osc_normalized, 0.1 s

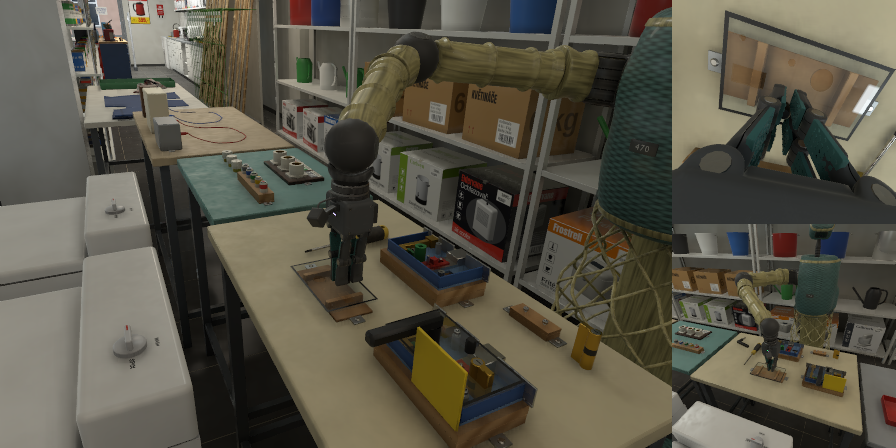R 896 -26 43, 1 0 -100, 3 -100 0, 8. Camera 1216 625 452, -38 -83 -40, -91 41 2

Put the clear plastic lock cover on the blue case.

[-0.003, 0.001, 0.004, 0.000, 0.000, 0.000, 1.00]
